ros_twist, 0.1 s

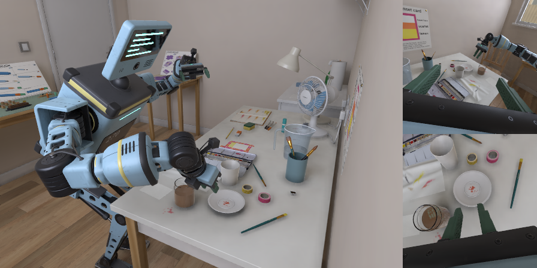R 632 -308 120, 19 54 -82, 95 -33 0, 30. L 416 235 343, 48 -86 -19, -88 -48 -6, 110. Base. Camera 801 -941 573, -27 88 -39, 96 29 -1

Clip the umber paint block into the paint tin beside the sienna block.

right_twist: {linear: {x: 0.000, y: 0.000, z: 0.000}, angular: {x: 0.00, y: 0.00, z: 0.00}}
right_gripper: {position: 0.030}
left_twist: {linear: {x: 0.000, y: 0.000, z: 0.000}, angular: {x: 0.00, y: 0.00, z: 0.00}}
left_gripper: {position: 0.110}
cmd_vel: {linear: {x: 0.161, y: 0.063}, angular: {z: 0.11}}
